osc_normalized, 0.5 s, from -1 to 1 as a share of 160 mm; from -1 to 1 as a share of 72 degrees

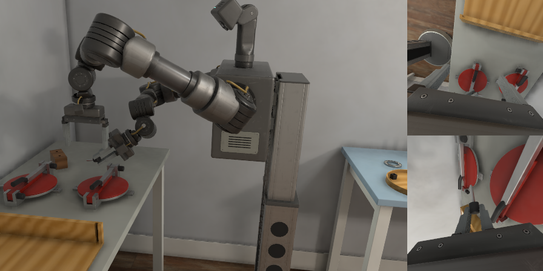R 557 49 146, 78 34 -53, -45 -29 -84, 20. L 522 220 272, 1 0 -100, 100 0 1, 110. Base. Camera 48 1264 688, 10 -94 -33, -99 -11 4

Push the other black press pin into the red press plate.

[-0.541, 0.460, -0.140, -0.260, -0.121, 0.264, 1.00, 0.000, 0.000, 0.000, 0.000, 0.000, 0.000, -1.00, 0.000, 0.000, 0.000]
